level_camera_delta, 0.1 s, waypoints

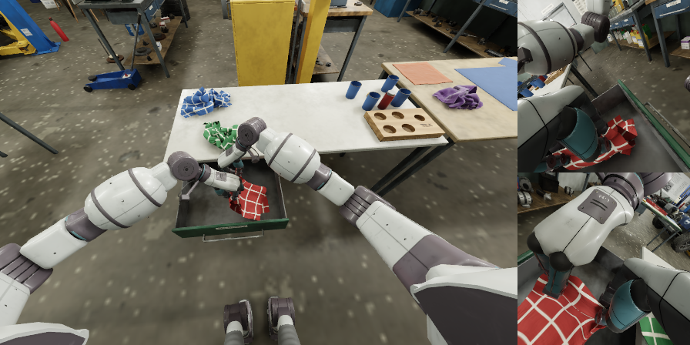R -111 661 427, 11 99 0, -99 11 -9, 0, tips 21 41 154, 29 61 154, 5 61 155. L -105 658 316, 9 100 2, -99 10 -9, 0, tips 19 -41 153, 29 -60 154, 5 -63 156. Base. Camera 1444, 0 84 55, 100 0 0

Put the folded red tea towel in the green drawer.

R469527500501500501499t504536486i500480491m501489494 L467530495500499501500t506469489i499518492m501511494 B500500500
